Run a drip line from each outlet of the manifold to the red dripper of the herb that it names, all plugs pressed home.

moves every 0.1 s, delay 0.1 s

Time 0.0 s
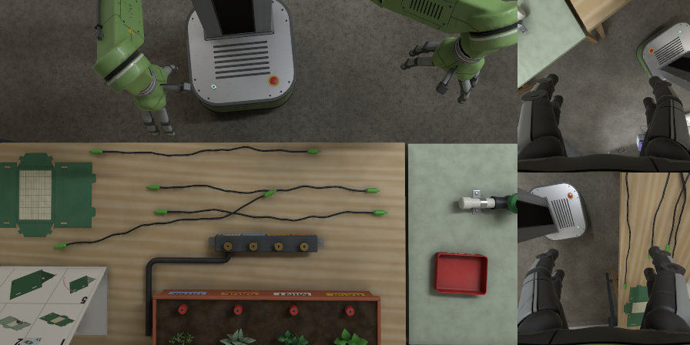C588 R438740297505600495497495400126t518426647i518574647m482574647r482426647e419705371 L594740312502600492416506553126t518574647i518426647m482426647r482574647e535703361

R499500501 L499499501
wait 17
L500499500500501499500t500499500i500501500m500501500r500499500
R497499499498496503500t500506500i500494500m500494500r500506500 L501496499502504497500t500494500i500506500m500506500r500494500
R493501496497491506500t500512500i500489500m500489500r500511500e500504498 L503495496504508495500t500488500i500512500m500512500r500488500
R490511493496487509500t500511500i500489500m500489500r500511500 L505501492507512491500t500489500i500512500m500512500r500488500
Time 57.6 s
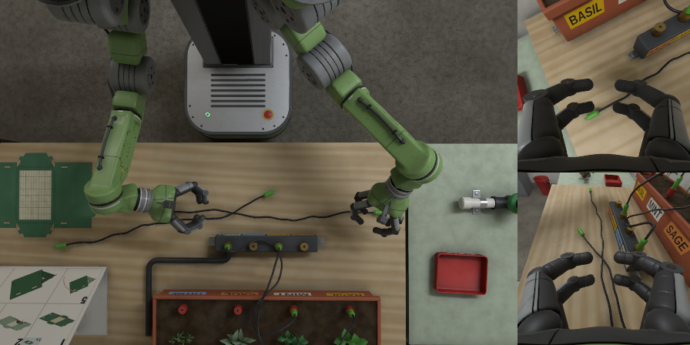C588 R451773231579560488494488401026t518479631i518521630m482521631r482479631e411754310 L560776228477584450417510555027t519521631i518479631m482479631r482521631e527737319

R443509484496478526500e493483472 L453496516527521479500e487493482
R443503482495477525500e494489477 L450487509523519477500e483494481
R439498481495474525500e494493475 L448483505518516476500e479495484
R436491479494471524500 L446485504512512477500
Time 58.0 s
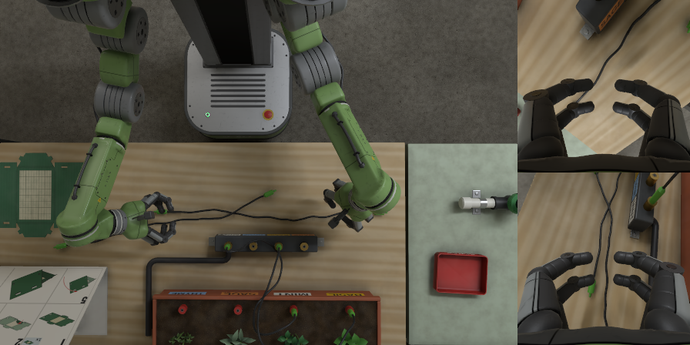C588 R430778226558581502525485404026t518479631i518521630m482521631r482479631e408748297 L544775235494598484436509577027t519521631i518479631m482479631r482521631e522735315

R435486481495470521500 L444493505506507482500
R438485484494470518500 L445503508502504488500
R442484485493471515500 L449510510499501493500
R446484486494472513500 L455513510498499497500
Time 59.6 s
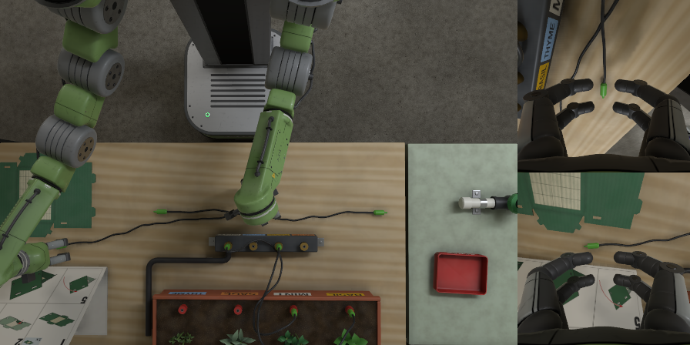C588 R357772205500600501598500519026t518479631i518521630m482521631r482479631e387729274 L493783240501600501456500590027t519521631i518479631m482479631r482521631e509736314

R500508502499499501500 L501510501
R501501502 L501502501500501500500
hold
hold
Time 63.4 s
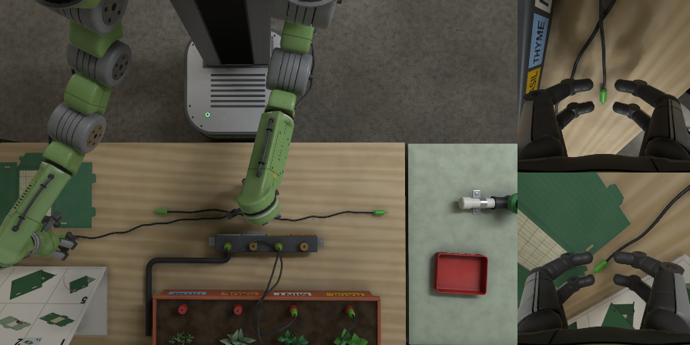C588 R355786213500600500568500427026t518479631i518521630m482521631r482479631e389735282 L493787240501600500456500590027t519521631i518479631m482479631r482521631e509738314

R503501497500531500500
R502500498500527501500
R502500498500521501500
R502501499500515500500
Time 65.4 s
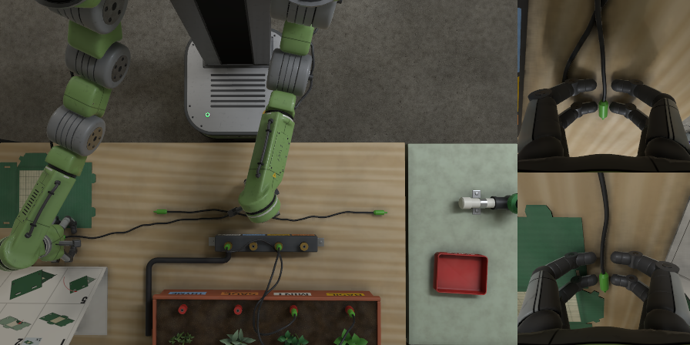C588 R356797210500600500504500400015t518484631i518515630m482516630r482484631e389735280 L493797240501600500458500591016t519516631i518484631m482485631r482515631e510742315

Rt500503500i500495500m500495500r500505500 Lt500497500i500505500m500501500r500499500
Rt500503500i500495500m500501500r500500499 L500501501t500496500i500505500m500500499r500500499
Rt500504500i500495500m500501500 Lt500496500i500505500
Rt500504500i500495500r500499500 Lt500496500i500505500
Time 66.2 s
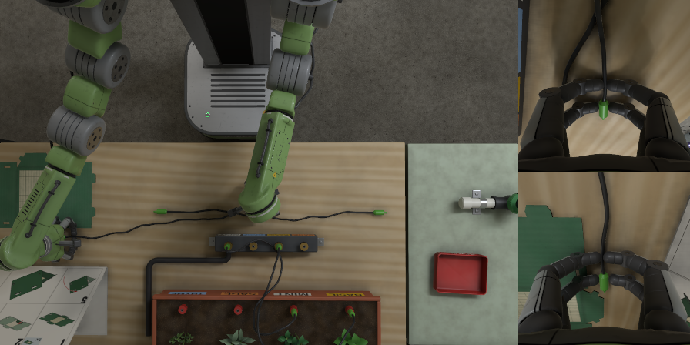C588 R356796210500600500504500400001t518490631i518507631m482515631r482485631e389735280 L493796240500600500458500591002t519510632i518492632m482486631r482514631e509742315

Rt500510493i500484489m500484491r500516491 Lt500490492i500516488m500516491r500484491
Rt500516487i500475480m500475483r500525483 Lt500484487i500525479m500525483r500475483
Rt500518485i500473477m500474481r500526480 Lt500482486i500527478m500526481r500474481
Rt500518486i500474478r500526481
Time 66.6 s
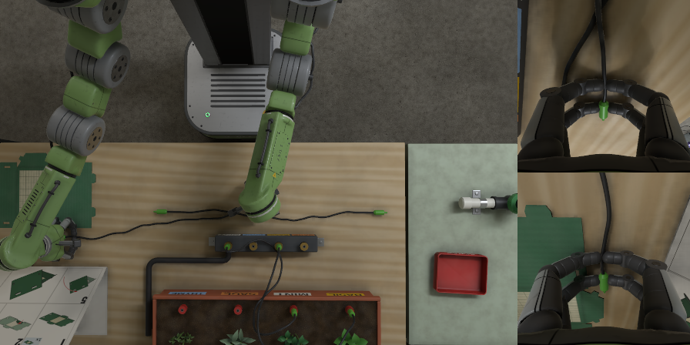C588 R356797210500600500504500400000t518491630i518506631m482511629r482488630e389735280 L493797240500600500458500591000t519509630i518493630m482488630r482512630e509742315

Rt500517487i500474479m500476483 Lm500525482
R501497501r500525482 L501497501t500483488r500475482
R501490501 L501490501500500501500
R502480500499501499500 L500481500e500496497
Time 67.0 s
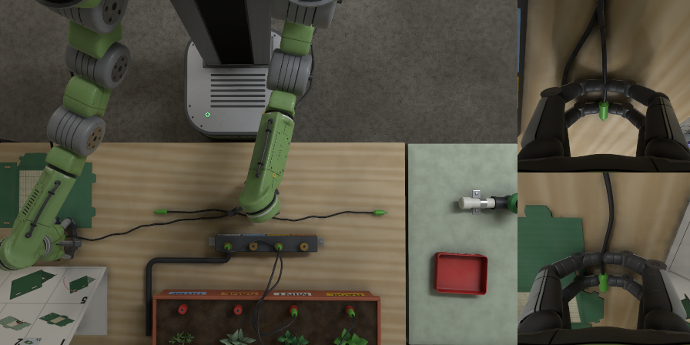C588 R356797210500600500504500400000t518492630i518506630m482511629r482488629e389735280 L493797240501600500458500591000t519508630i518494630m482489629r482512629e509742315

R504470500499503496500 L500471500499500502500
R507462500498506492500e493488499 L500463498498500505500i500524480
R511457501496510486500e490487500 L500460496497501508500e501489497
R517456501494513480500e493492500 L502461495496502511500e505487498
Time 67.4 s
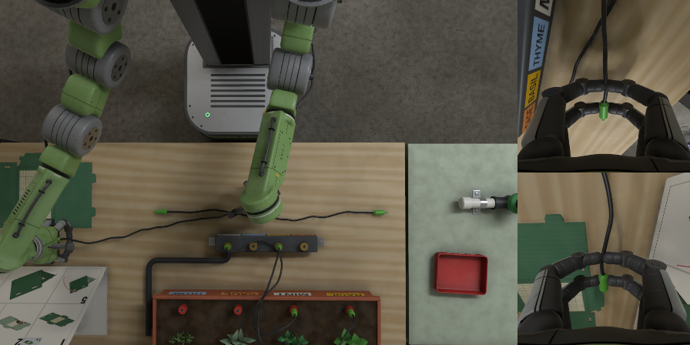C588 R358786210506600498500498400000t518492630i518506630m482511629r482488629e388731280 L493785239497600499458500591000t519507629i518495629m482489629r482512629e510738315

R524458501493515474500e492497501 L506467494495503516500e509490499
R530464501493515472500e491501503 L513474495496503520500e512496499
R535471501494513472500e494502505 L523481498498503524500e516499498
R540479501494510474500 L533484500498502527500e520501498
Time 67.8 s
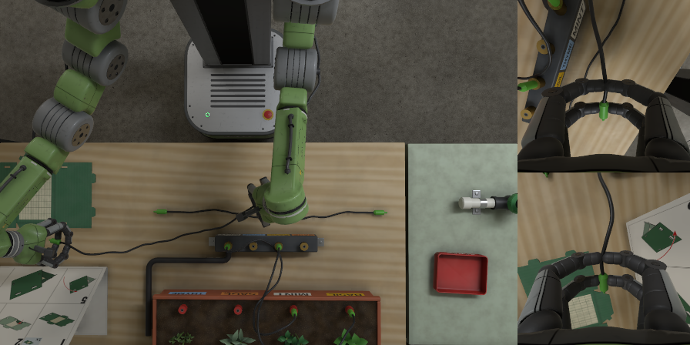C588 R370767209540590483475493403000t518492630i518506630m482511629r482488629e383731284 L495770237471595493462496593000t519507629i518495629m482489629r482512629e515735315

R543485502494507477500 L540485502496500529500
R546488502494505478500 L544484503492498531500
R551487500493504476500 L548483502487493533500
R556486497493503475500 L550484500483488533500e521513510
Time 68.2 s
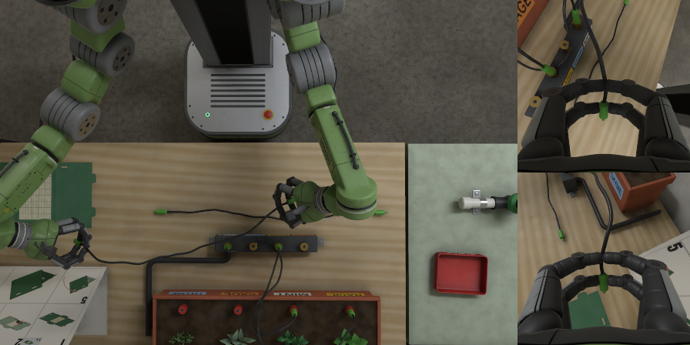C588 R389760209565571471464495407000t518492630i518506630m482511629r482488629e388737292 L511763237433573484465488593000t519507629i518495629m482489629r482512629e525735316

R557484494493503476500 L548489497481484530500
R555484492492503477500 L543495495481481525500
R552483490492503479500 L537498493483480519500
R550484488493503481500 L531502493486481515500
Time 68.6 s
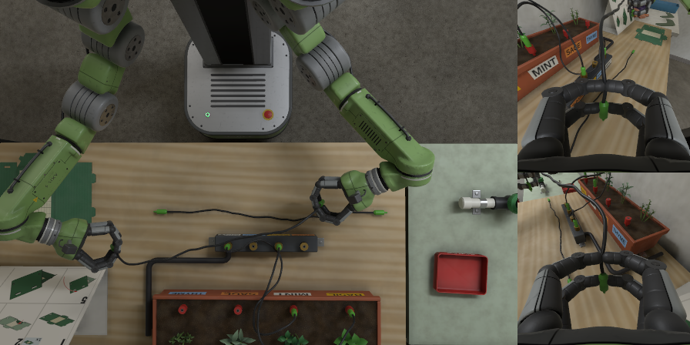C588 R413753206582543462458499409000t518492630i518506630m482511629r482488629e396746297 L531758234419534451447495585000t519507629i518495629m482489629r482512629e529743322

R552481484494504483500 L524501492488483512500i500525480
R555479482494506485500 L517500490490486510500
R557477481495507487500 L506499486493492507500
R556476479495508489500 L496498483495497505500
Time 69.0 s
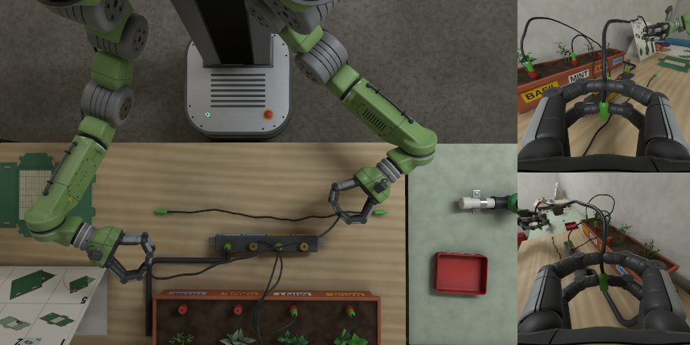C588 R432745200587522455454501411000t518492630i518506630m482511629r482488629e403749299 L540757230428513432431498573000t519507629i518495629m482489629r482512629e528747325

R555478475494508490500 L487496478496499503500
R554484471495508491500 L481495475496500503500
R551492465496507493500 L477494473497500502500
R548501460496507494500 L474495473497499502500
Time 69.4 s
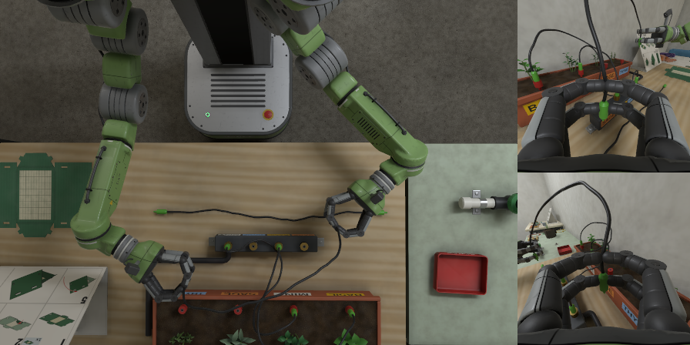C588 R456736189584507445445503416000t518492630i518506630m482511629r482488629e411750298 L536756221429504430430499571000t519507629i518495629m482489629r482512629e528748322

R545510459497506496500 L472498474497499502500
R540519464498506498500 L473505478497499501500
R531526474 L480514484
R521530485499503500500 L486522490499500500500
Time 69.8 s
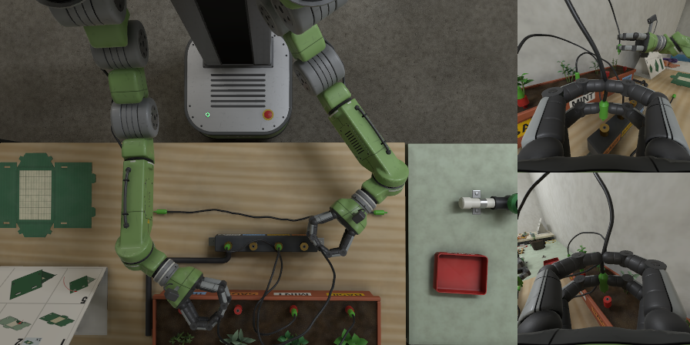C588 R477741171579499439439503421000t518492630i518506630m482511629r482488629e421746286 L524757208430499429429500570000t519507629i518495629m482489629r482512629e527750317

R510528493499503501500 L492524496
R503522498 L496519500
R500512501 L498510502
hold
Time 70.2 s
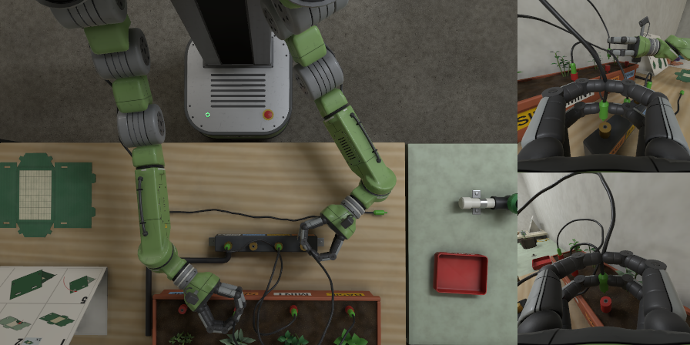C588 R481751168577499437437502423000t518492630i518506630m482511629r482488629e422747284 L522765206429498429429500571000t519507629i518495629m482489629r482512629e527751316

hold
hold
R500499501
hold
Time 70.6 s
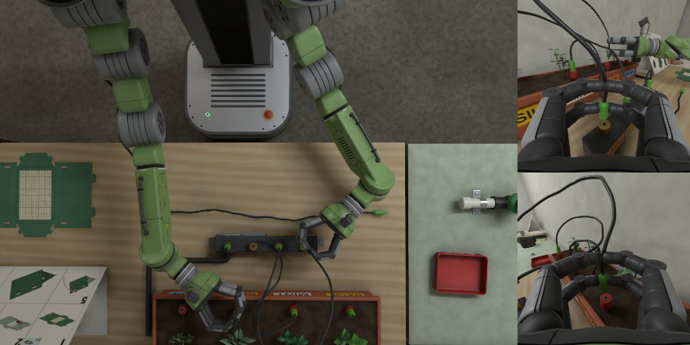C588 R481752168577499436436502423000t518492630i518506630m482511629r482488629e422747284 L522766206430498429429500571000t519507629i518495629m482489629r482512629e527751316

R499499501 L498498501
R498499501
hold
hold
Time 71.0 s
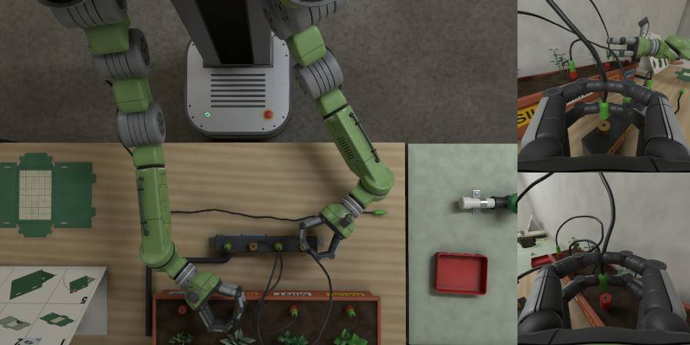C588 R481752168577499436436502423000t518492630i518506630m482511629r482488629e422747284 L521766206429498429429500571000t519507629i518495629m482489629r482512629e527751316

hold
R500500500 L498501500501500500500
R500501500 L497502499502500500500
R500502500 L496503499502500499500
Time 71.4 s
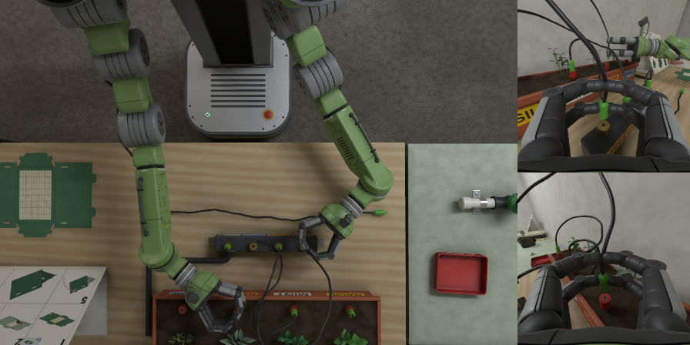C588 R481752167577499436436502423000t518492630i518506630m482511629r482488629e422747284 L521766206429499429429499571000t519507629i518495629m482489629r482512629e527751316

R499503500 L497503499502499499500
R499504500 L498504500
R499505501 L499505501
R500505501500500499500 L499506501
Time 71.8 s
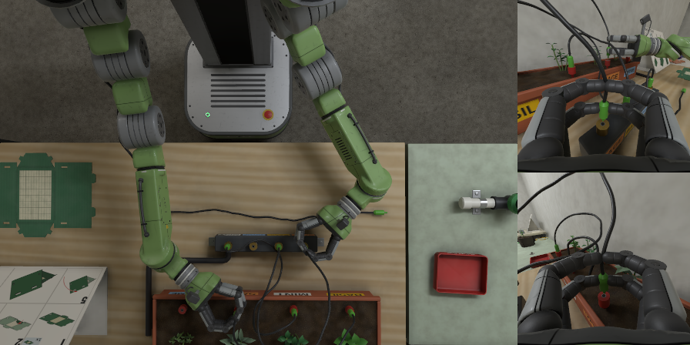C588 R480754167577499436436502423000t518492630i518506630m482511629r482488629e422747283 L520768206430501429429498570000t519507629i518495629m482489629r482512629e526752316

R500505501 L499506501
R500507501 L499506501
R499508502 L500506501
R499510502 L500508501
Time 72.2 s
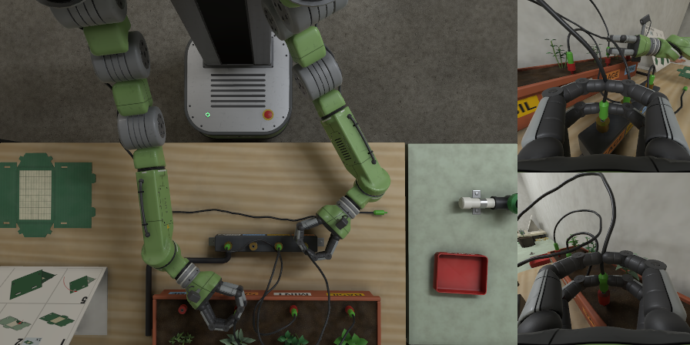C588 R481756167577498436436503423000t518492630i518506630m482511629r482488629e422747283 L520770206430501429429499570000t519507629i518495629m482489629r482512629e526752316

R499513501 L499510501
R500516500 L499512500
R500518500 L499514500
R500521501502500501500 L499516501
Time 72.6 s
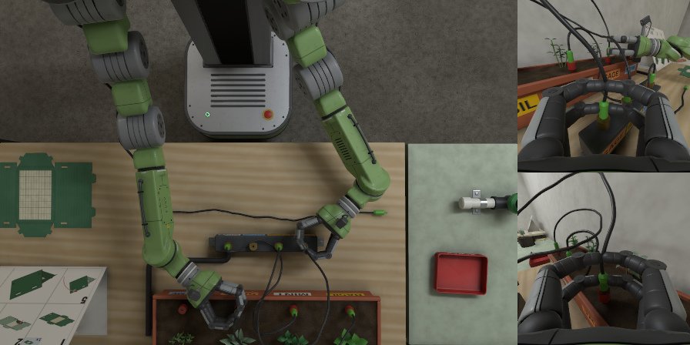C588 R481757167577497436436502423000t518492630i518506630m482511629r482488629e422747282 L520771206430500428428499570000t519507629i518496629m482489629r482512629e527752315

R499524501 L498519501
R500527500 L498521500502501500500
R500527500 L498523500
R500527500r500526482
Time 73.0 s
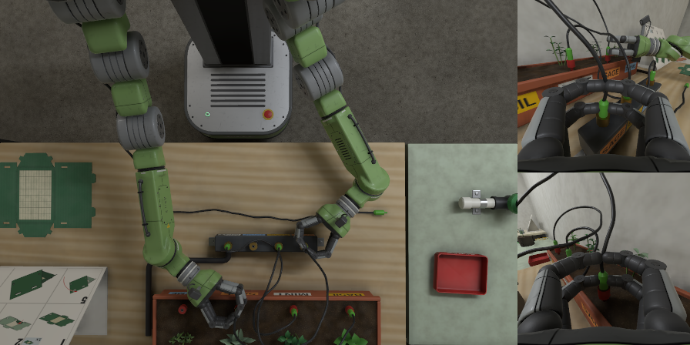C588 R481759167577497436436502423000t518492630i518506630m482510629r482488629e423746281 L520773206430500429429500570000t519507629i518496629m482489629r482512629e528753314

L499519500
R499520500 L499515500r500475482
R499514500 L499511500
R499508500 L499507500
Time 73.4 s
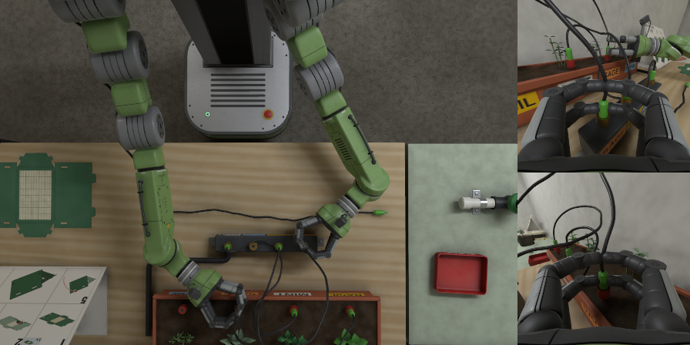C588 R481759167577497436436502423000t519492630i518506630m482511629r482488629e423746281 L520773206430501429429500570000t519507629i518496629m482489629r482512629e528753313

R499503501 L499503500
R499502501 L499503501
L499503501
hold
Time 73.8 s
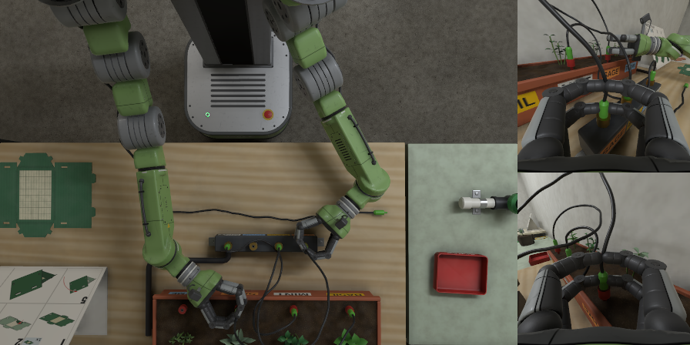C588 R481759167577499436436503423000t518492630i518506630m482511629r482488629e422747282 L520773206430502429429499570000t519507629i518496629m482489629r482512629e527753315

hold
hold
R500500500 L500500500500500500500
hold
hold
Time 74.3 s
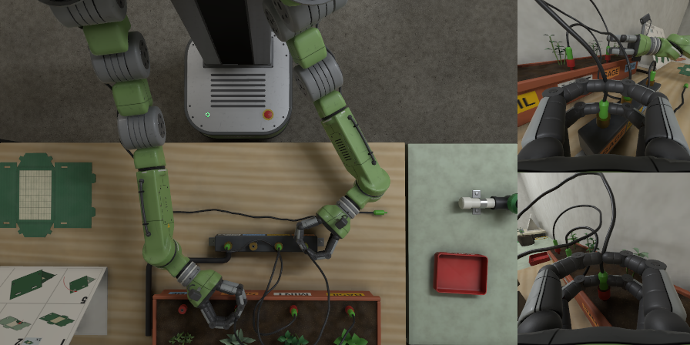C588 R481759167577499436436503423000t518492630i518506630m482511629r482488629e422747283 L520773205430502429429499570000t519507629i518496629m482489629r482512629e527753315

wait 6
Rt500515489i500476481m500478485r500524484 Lt500486491i500522483m500523485r500476484
Rt500506495i500489491m500489493r500513492 Lt500496496i500509492m500512493r500487492
Rt500493500i500507499m500504500r500498499 Lt500509501i500492499m500497499r500502499
Rt500487501i500515500m500510502r500492501 Lt500514502i500484501m500490502r500509501
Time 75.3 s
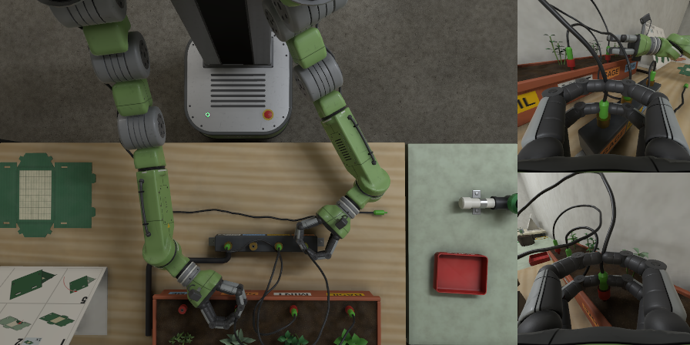C588 R481759167577499436436503423000t519491630i518506630m482511629r482487629e422747283 L520773205430502429429499570000t519507629i518496629m482489629r482513630e527753315

Rt500486501i500517500m500511502r500491501 Lt500515503i500482502m500489502r500509501
R500499501t500491501i500512501m500510502r500491502 L499500501t499512502i500487502r500509502
Rt500498501i500505501m500504501r500496501 Lt500503500i500495501m500496501r500503501
Rt500501500i500500501r500499500 Lt500499500m500499500
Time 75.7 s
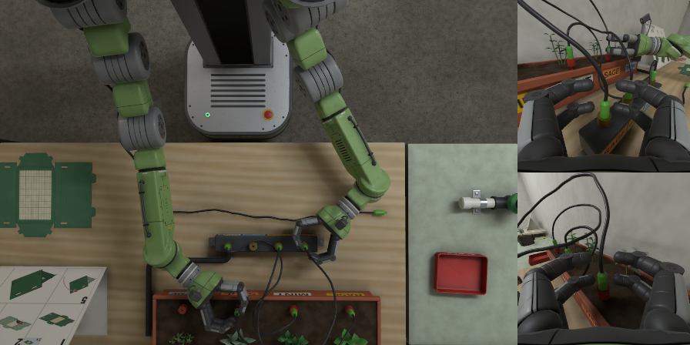C588 R481759167577499436436503423028t519477631i518522630m482522631r482478631e422747283 L520773205430502429429499570030t518524631i518478631m482478631r482522631e527753315

Rm500499500r500501500 Li500501500
Ri500499500 Lt500498500m500501500r500499500
hold
hold
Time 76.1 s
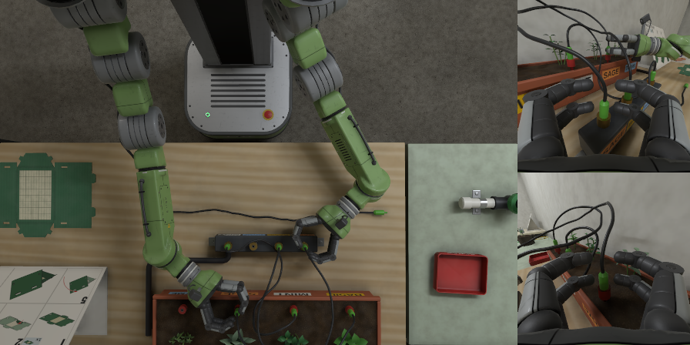C588 R481759167577499436436503423026t519479630i518521631m482521631r482478631e422747283 L520773205430502429429499570026t519521631i518479631m482479631r482522631e527753315

R499499501
hold
R498499501
R498499502
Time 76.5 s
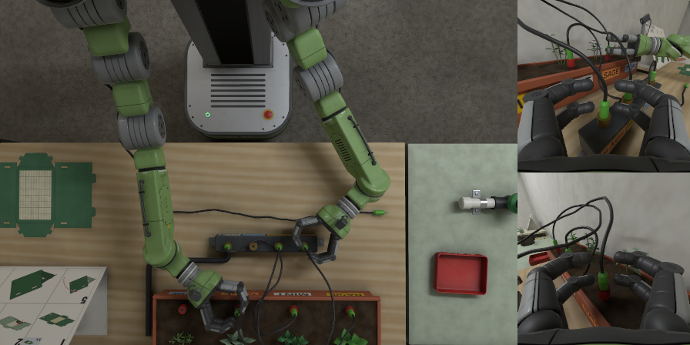C588 R481759167577499436436503423026t519479630i518521631m482521631r482479631e422747283 L520773205430502429429499570026t519521631i518479631m482479631r482521631e527753315

hold
hold
hold
hold
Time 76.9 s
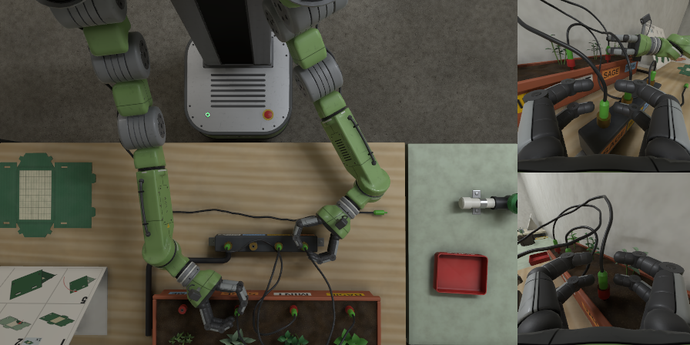C588 R480759167577499436436503423026t519479630i518521631m482521631r482479631e422748283 L520773205430502429429499570026t519521631i518479631m482479631r482521631e527753315

hold
hold
hold
R491497507 L506498508
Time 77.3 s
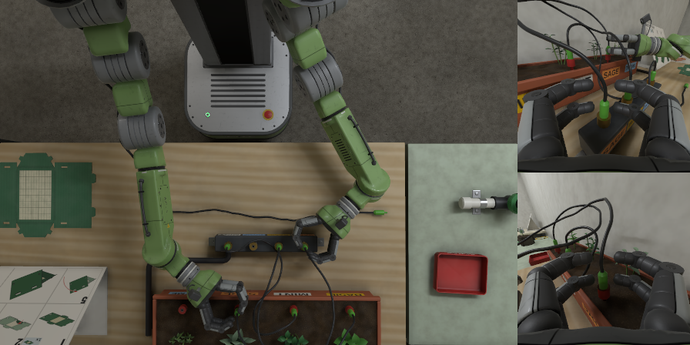C588 R480759167577499436436503423026t519479630i518521631m482521631r482479631e422748283 L520773205430502429429499570026t519521631i518479631m482479631r482521631e527753315

R481495515499499500500 L513497515
R472489523499498500500 L517494520501501498500
R466481529499497500500 L518492522502502496500
R461474536499496501500 L518492522504502494500
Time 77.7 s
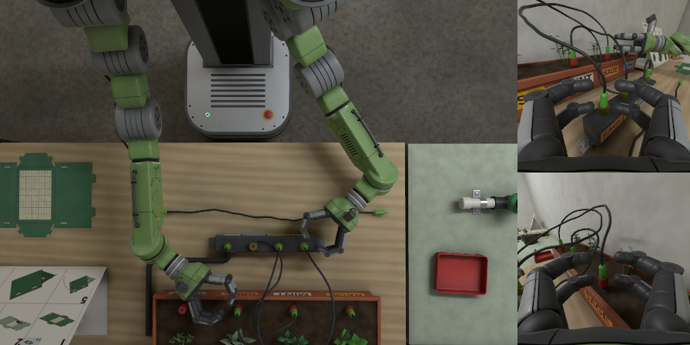C588 R472756174578499438438502422026t519479630i518521631m482521631r482479631e419751289 L526772211429504429429499571026t519521631i518479631m482479631r482521631e527752318

R459472542499496503500 L517493521505503493500
R458474546501496506500 L516494519507503491500
R458479549503496509500 L515497517509502489500
R460491548507497514500 L518500517511501487500
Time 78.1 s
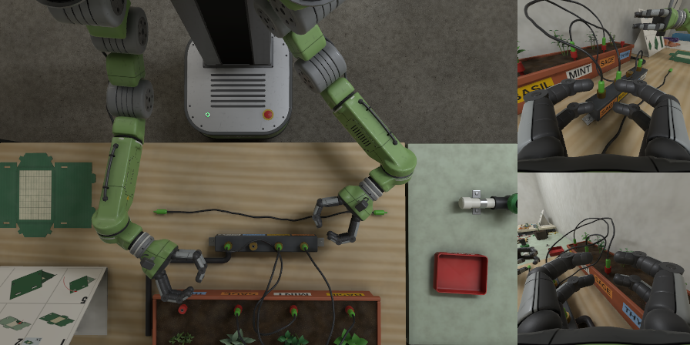C588 R455745191581504441441499419026t519479630i518521631m482521631r482479631e413755302 L533770220428518433432501573026t519521631i518479631m482479631r482521631e528750320

R463507544512497518500 L521503517513502485500
R472528532517494521500 L522507517514503484500
R481546520521490524500 L522510515514505482500
R488556513522488528500 L523511513515507479500
